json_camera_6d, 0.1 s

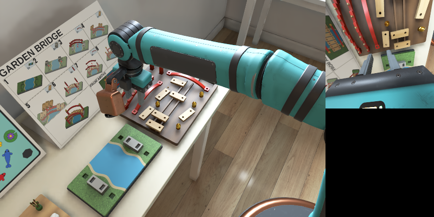R -90 -35 896, 0 63 78, 84 43 -34, 40. Camera 786, -1 -62 -79
{"arm": {"position": [-0.090, -0.035, 0.896], "rotation": [0.546, -0.651, 0.527, 0.838, 0.426, -0.342], "gripper": 0.040}}

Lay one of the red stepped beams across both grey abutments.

{"arm": {"position": [-0.087, -0.083, 0.932], "rotation": [0.539, -0.659, 0.525, 0.843, 0.422, -0.335], "gripper": 0.022}}
